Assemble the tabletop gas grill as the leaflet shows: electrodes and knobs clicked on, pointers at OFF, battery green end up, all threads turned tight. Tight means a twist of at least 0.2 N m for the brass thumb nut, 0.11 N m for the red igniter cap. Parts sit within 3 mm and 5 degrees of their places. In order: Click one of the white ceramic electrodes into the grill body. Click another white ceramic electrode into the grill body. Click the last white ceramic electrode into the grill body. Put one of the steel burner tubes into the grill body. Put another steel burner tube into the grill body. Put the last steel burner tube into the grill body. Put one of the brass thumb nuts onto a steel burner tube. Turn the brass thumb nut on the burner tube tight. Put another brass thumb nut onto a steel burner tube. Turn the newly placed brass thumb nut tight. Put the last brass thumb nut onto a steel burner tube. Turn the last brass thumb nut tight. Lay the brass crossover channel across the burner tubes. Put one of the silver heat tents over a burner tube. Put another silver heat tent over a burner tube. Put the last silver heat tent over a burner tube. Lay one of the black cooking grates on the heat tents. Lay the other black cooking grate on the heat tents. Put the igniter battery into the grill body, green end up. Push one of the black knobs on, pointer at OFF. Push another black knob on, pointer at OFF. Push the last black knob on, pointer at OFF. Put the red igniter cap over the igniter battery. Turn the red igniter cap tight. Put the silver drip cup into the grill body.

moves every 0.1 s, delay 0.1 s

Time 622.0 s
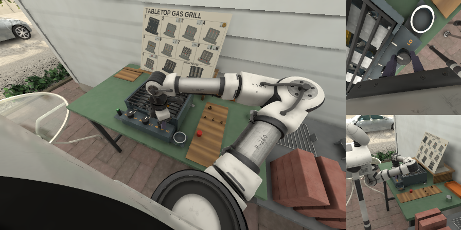C550 R487617333499600499544499410037e573550305 E524550

R501511501
R500510500
hold
hold
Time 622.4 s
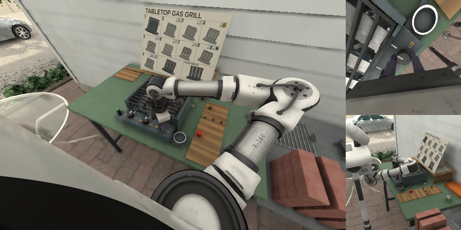C550 R487622333500600499545499411037e573552306 E524550

R500500500
hold
R500501500
R500506500
R500511500
R500515500
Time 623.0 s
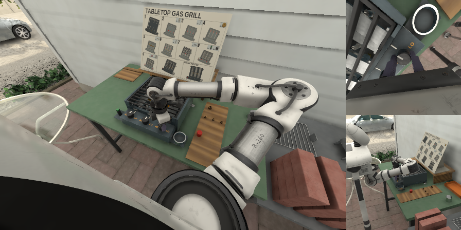C550 R487623333500600499545499411037e573552307 E524550

R500515500
R500515500
hold
hold
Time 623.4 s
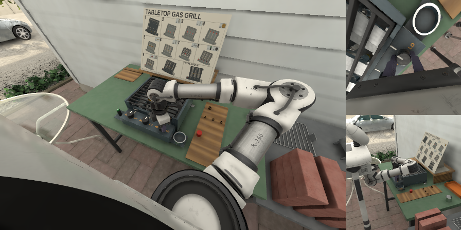C550 R487625334500600500545500411037e573554308 E524550

R500507500
R500500500
R500498500
hold
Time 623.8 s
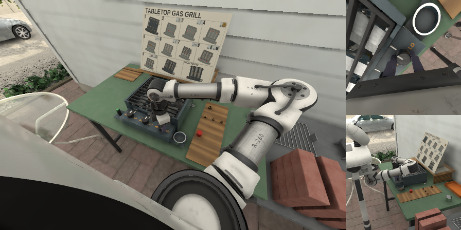C550 R487624333500600500545500411037e573553307 E524550

hold
R500499500500500500510
R500500500
hold
hold
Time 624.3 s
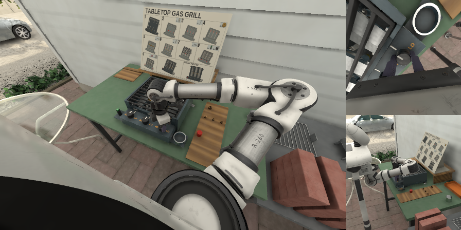C550 R487624333500600500545500411044e573553307 E524550

hold
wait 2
R500491500
R501481500
R504471501500497500500
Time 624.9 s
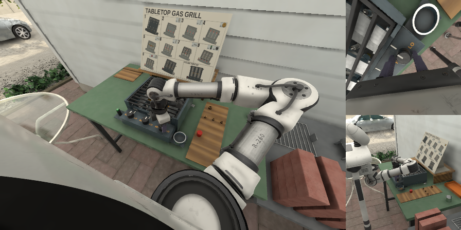C550 R487622333500600500545500411047e573552307 E524550

R509465500500492500497e507493488
R521466500500480500500
R532473499499469500500
R541484499499461500500
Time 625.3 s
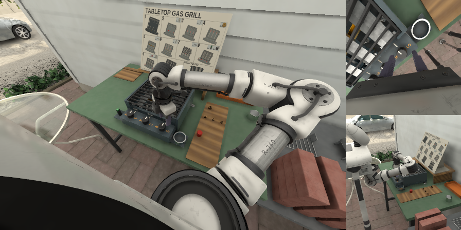C550 R493608333500600500562500421047e576549301 E524550

R545493500500457500500
R546501500500454500500e526532470
R546506499500454499500e522523467
R545511499500454499500e519515464
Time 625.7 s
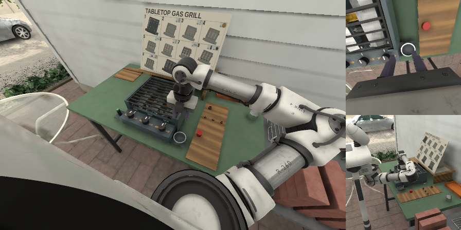C550 R512606333499600499596501473044e588559289 E524550

R544515499500454499500e517519465
R540522499500454500500e514516466
R535529499500455500500e511515469
R527536499501459500500e508519475
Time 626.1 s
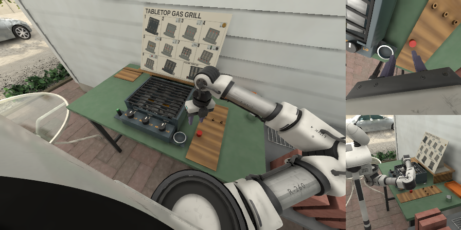C550 R530614333499600499593501537044e595567274 E524550

R519540500501466500500e505525484
R511535500500479499500e503522492
R504525500500490499500
R501513500
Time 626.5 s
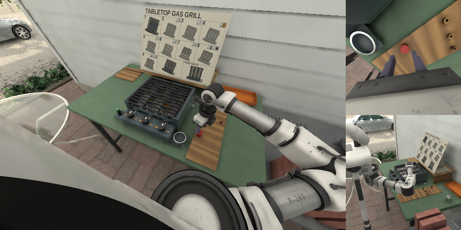C550 R537629333500600499570501571044e598576266 E524550

R500505499500499500500
hold
R500500500
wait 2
R501509502
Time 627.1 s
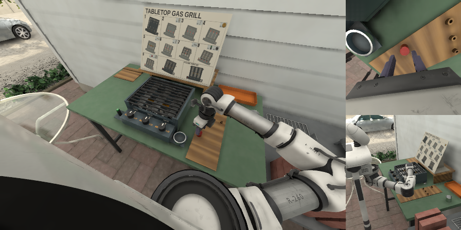C550 R537631333500600500569500572044e598578266 E524550

R501519503
R501524502
R500522501
R500514500
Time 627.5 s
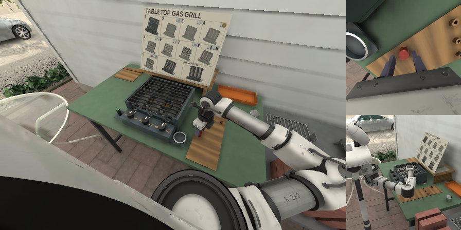C550 R537637334500600499569501572044e598581266 E524550

hold
hold
R500500500501500500460
R500500500500500500460
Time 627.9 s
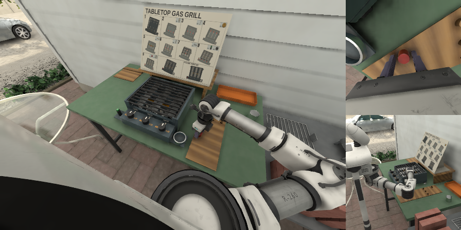C550 R537641334500600500569500572044e598582266 E524550

R500500500500500500460
R500500500
R500500500500500500466
hold
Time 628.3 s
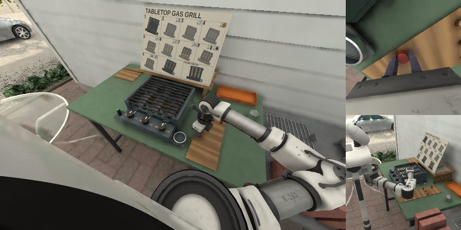C550 R537641334500600500569500572029e598582266 E524550

hold
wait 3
R500490500
R500478500500499500500
R497463501500496500500
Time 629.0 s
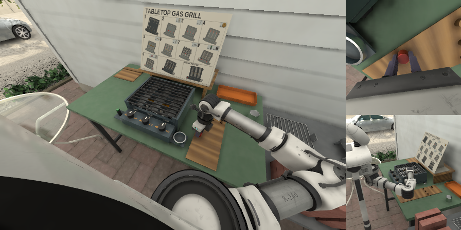C550 R537640334500600500569500572029e598581266 E524550

R493452502500491500500
R487445504500481500500e495475516
R479444506500472500500e492472523
R469449509499463500500e487461530
